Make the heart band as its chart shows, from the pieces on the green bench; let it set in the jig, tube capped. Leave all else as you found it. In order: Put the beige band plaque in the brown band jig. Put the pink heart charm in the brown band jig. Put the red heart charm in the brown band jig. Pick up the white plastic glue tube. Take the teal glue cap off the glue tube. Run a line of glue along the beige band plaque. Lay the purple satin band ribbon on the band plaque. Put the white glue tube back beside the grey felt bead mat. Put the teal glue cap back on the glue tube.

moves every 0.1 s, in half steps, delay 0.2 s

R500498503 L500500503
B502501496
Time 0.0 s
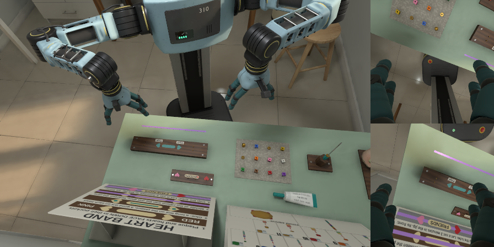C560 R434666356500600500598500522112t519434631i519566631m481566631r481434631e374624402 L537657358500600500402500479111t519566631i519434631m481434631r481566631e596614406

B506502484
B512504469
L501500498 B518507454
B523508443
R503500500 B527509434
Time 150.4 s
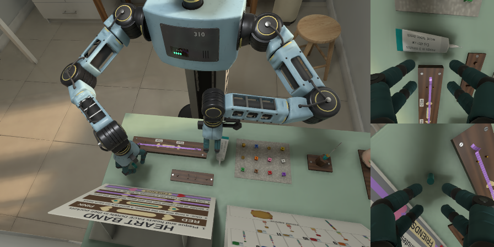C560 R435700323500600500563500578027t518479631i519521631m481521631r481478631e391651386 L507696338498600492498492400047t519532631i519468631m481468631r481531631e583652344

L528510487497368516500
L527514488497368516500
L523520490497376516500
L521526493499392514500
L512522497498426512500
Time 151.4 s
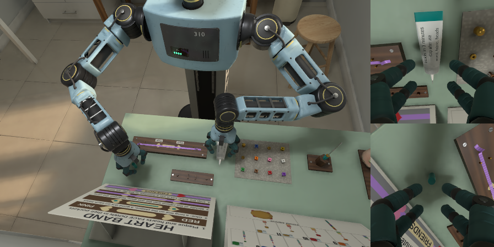C560 R435700323500600500561500579027t518479631i519521631m481521631r481478631e391651386 L515701334497599486597500475047t519532631i519468631m481468631r481532631e592657351

hold
R500514503t500501500i500497500m500498500r500502500 L500518503
R500530503 L500536503
R499542502t500502500 L500548503
R499544502t501500500i500501500m500501500r500500501 L500552503
R499540502t500499500m500501500r500499500 L499544502
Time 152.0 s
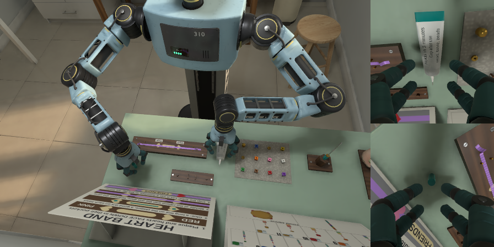C560 R435702323500600500561500579024t518479631i519520631m481520631r481479631e391652386 L514703334496599486597500476047t519532631i519468631m481468631r481532631e592658352

R500532503t500499500 L499536504
L500522503
hold
hold
Rt500505500i500495500m500496500r500505500 Lt500495500i500505500m500505500r500495500
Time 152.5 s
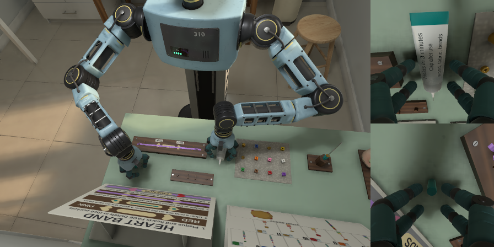C560 R434710323500600500561500579025t519479631i519520631m481521631r481479631e392655387 L514712334497599486597500475047t519532631i519468631m481468631r481532631e592661353

hold
Rt500505500i500495500m500496500r500505500 Lt500495500i500505500m500505500r500495500
Rt500505500i500495500m500496500r500505500 Lt500495500i500505500m500505500r500495500
Rt500505500i500495500m500496500r500505500 Lt500495500i500505500m500505500r500495500
Rt500505500i500495500m500496500r500505500 Lt500495500i500505500m500505500r500495500
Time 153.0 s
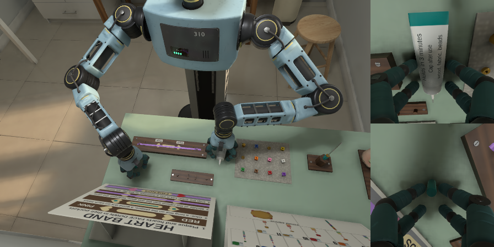C560 R434710323500600500561500579016t519484631i519516631m481517631r481483631e392655387 L514712334497599486597500475038t519527631i519472631m481472631r481527631e592661354

Rt500499500i500499500m500496500r500505500 Lt500500499i500501500m500505500r500495500
Rt500499499i500500499m500496500r500505500 Lt500501500m500505500r500495500
Rm500496500r500505500 Lt500499500i500502499m500501500r500499500
Rm500496500r500505500 Lt500497500i500504499m500501499r500498499
R502500501m500496500r500504500 Lm500502499
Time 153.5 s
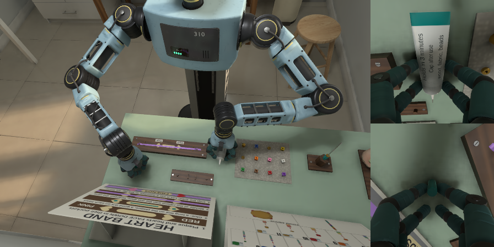C560 R434710323500600500562500579011t519486631i519514632m481511631r481490631e392655387 L514712334497599486597500476034t519525631i519474632m481478631r481522631e592661354

Rt500499500m500496500 Lr500497499
Rt500501500i500498499m500499499r500502499
Rm500498499r500503499
hold
Ri500498500
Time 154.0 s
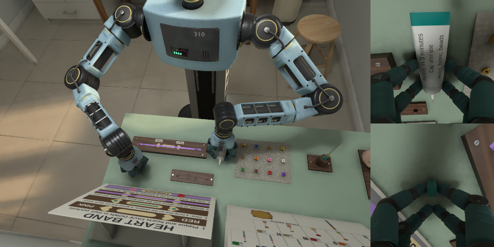C560 R435710323500600500561500579012t519486631i519514631m481508631r481494632e392655387 L514712334497599486597500475033t519524631i519474631m481478631r481522631e592661354

hold
hold
R499492502 L499490502
R499482502 L499482502500502500500
R500466503 L494464501502506501500
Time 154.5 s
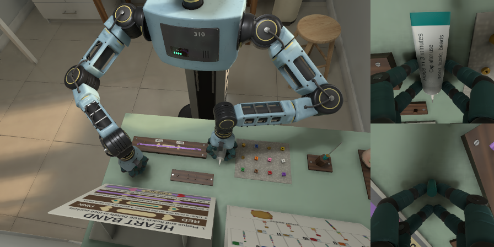C560 R435710323500600500561500579011t519486631i519513631m481508631r481495631e392655387 L514712334497599486597500475033t519524631i519474631m481478631r481522631e592661354

R503452505501498498500 L488450498506516502500
R507432511498488490500 L472436493518544509500
R510416516496474479500 L456430488531574519500
R515406523491460467500 L441432484537598530500
R520402529487448459500 L433440482539610541500
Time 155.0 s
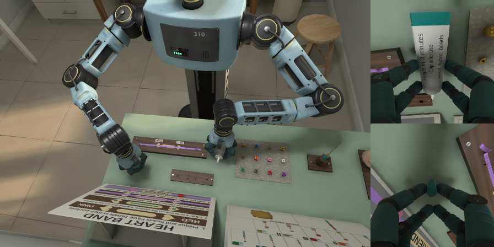C560 R435703323501600500560499580011t519486631i519513631m481508631r481495631e391653387 L513705334494599490594502467033t519524631i519474631m481478631r481522631e591659352

R523404532481442454500e462484541 L425450481534612550500
R528408533476440453500e463486542 L420460482528610561500
R531414532472440452500 L416470484523606570500
R536422532468440451500 L412476486520602580500
R539430531465442451500 L405484488514594588500
